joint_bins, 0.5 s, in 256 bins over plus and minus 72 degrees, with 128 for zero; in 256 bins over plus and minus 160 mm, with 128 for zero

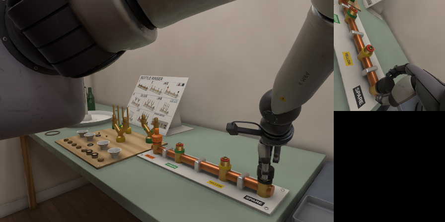R joints 127 56 18 113 47 16 -116, 476 -218 64, -1 0 -100, 93 38 -1, 46, tips 12 10 104, 20 68 105, 5 68 105, -9 34 55. Torso joints 763. Base. Camera -43 -409 318, 69 70 -20, 71 -71 -1

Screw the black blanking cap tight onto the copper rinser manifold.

129 127 126 127 130 125 126 145 128 128 128 128 128 128 128 128 128 128 128 128 128 128 128 128
